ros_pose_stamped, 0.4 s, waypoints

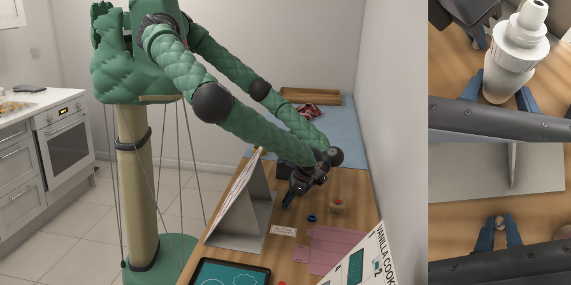R 598 -451 17, -39 3 -92, 7 100 0, 18. L 650 -354 26, -74 -42 -52, -50 87 0, 49. Base. Camera 440 -1715 774, -9 92 -37, 100 9 -2
right_pose: {position: {x: 0.5977, y: -0.4513, z: 0.0166}, orientation: {x: -0.034, y: -0.979, z: -0.009, w: 0.199}}
right_gripper: {position: 0.0181}
left_pose: {position: {x: 0.6498, y: -0.3539, z: 0.0257}, orientation: {x: 0.225, y: -0.843, z: 0.126, w: 0.473}}
left_gripper: {position: 0.0488}
base: {forward: 0.0000, left: 0.0000, turn_left: 0.000}

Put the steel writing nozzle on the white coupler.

right_pose: {position: {x: 0.6111, y: -0.4261, z: 0.1092}, orientation: {x: 0.084, y: -0.977, z: 0.014, w: 0.198}}
right_gripper: {position: 0.0134}
left_pose: {position: {x: 0.6500, y: -0.3539, z: 0.0262}, orientation: {x: 0.225, y: -0.843, z: 0.126, w: 0.473}}
left_gripper: {position: 0.0390}
